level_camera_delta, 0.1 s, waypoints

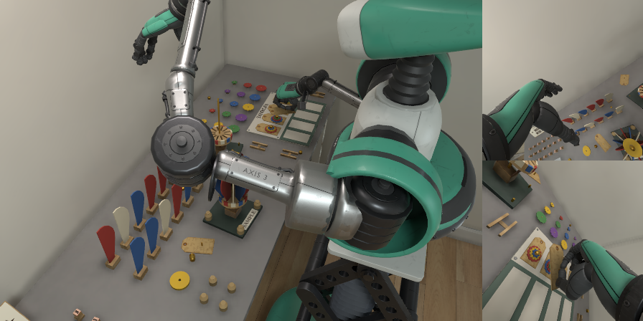R 172 878 1254, 8 94 33, -91 -7 40, 0, tips 18 37 106, 19 52 108, 6 44 68, -10 41 60, -21 40 55. L -156 433 799, 0 100 0, 92 0 -39, 96, tips 15 12 123, 21 -106 124, 4 -106 125, -13 -107 122, -28 -104 102. Base. Camera 975, 0 68 74, 100 0 0

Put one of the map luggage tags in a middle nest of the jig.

R521512502500511499500t501502499i501497498m500500501r501500501l500500501 L501499500500500500500 B500500499
